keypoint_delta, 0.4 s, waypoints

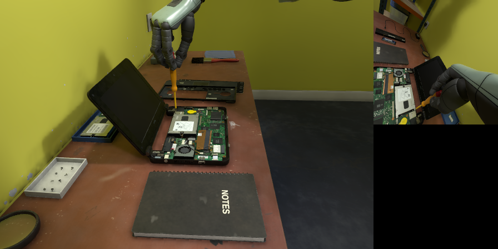R -40 190 674, -8 100 -1, -79 -7 -61, 3, tips 19 45 148, 30 66 150, 7 69 150, -14 52 67. Camera 359, -2 49 87, 100 4 0

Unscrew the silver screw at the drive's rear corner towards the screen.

R499501494500499498500499520t500516495i498492496m500490495r500500500
